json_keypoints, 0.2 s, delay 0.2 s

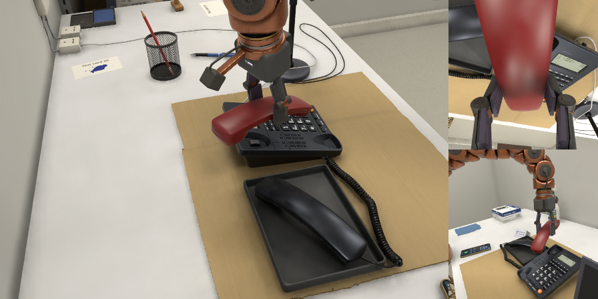R 554 -353 149, -14 -11 -98, 43 -90 4, 48. Camera 741 195 556, -15 -74 -65, -97 23 -5
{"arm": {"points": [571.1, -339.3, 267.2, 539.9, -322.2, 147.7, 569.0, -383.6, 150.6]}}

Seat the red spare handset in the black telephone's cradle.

{"arm": {"points": [504.5, -370.0, 240.9, 486.8, -341.8, 122.0, 487.5, -400.5, 122.4]}}
